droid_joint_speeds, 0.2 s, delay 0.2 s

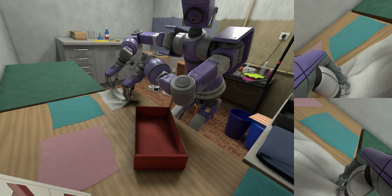R joints 129 83 -120 130 42 -51 63, 447 -295 44, 1 -1 -100, 100 4 1, 0, tips 15 36 124, 21 49 125, 4 51 125, -12 47 122. L joints 94 5 -85 111 27 -107 94, 434 -104 50, 2 0 -100, -100 -3 -2, 0, tips 16 -42 124, 22 -51 125, 4 -51 126, -13 -47 122. Torso joints 372. Base. Camera 766 493 406, -55 -70 -46, -81 58 8

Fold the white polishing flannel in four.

[0.11, 0.04, 0.08, 0.04, 0.20, -0.10, -0.14, 1.00, 0.000, 0.000, 0.000, 0.000, 0.000, 0.000, 0.000, 0.000, 0.000, 0.000, 0.000, 0.000, 0.21, 0.02, -0.03, 0.02, 0.22, 0.02, 0.09, 1.00, 0.000, 0.000, 0.000, 0.000, 0.000, 0.000, 0.000, 0.000, 0.000, 0.000, 0.000, 0.000, 0.000, 0.000, 0.000, 0.00]
